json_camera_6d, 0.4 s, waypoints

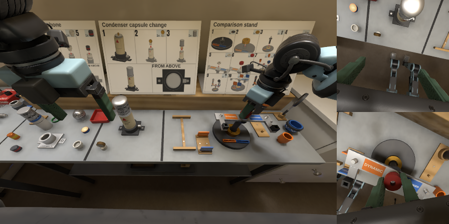R 288 2 416, -1 65 76, 81 -44 38, 32. L -195 6 263, 0 66 75, 100 1 -2, 110. Base. Head 1 49. Camera 463, 0 -66 -75
{"right": {"position": [0.288, 0.002, 0.416], "rotation": [-0.583, -0.620, 0.526, 0.813, -0.438, 0.384], "gripper": 0.032}, "left": {"position": [-0.195, 0.006, 0.263], "rotation": [0.019, -0.751, 0.660, 1.000, 0.012, -0.016], "gripper": 0.110}, "base": [0.000, 0.000, 0.000], "head": [0.018, 0.851]}

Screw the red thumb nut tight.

{"right": {"position": [0.288, 0.002, 0.416], "rotation": [-0.189, -0.748, 0.636, 0.982, -0.140, 0.127], "gripper": 0.000}, "left": {"position": [-0.195, 0.006, 0.263], "rotation": [0.019, -0.751, 0.660, 1.000, 0.012, -0.016], "gripper": 0.110}, "base": [0.000, 0.000, 0.000], "head": [0.021, 0.850]}
